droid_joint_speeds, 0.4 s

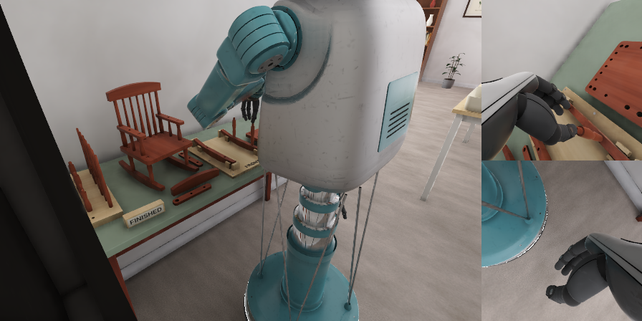R joints 5 33 -81 54 -159 23 -123, 30 -301 465, -67 -6 -74, 74 7 -67, 30, tips 15 24 124, 21 69 125, 4 69 125. L joints 55 -1 -77 96 14 -92 67, 423 -107 879, 0 0 -100, -97 25 0, 27, tips 15 -26 124, 24 -68 125, 6 -67 125. Torso joints 319. Base. Camera -312 638 1260, 64 -60 -49, -68 -73 0

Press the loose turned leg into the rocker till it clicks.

[0.00, 0.00, 0.00, 0.00, 0.01, 0.00, 0.00, 0.69, 0.000, 0.000, 0.000, 0.000, 0.000, 0.000, 0.000, 0.000, 0.000, -0.03, 0.00, -0.02, -0.05, -0.02, 0.06, 0.00, 0.72, 0.000, 0.000, 0.000, 0.000, 0.000, 0.000, 0.000, 0.000, 0.000, 0.000, 0.000, 0.000, 0.000]
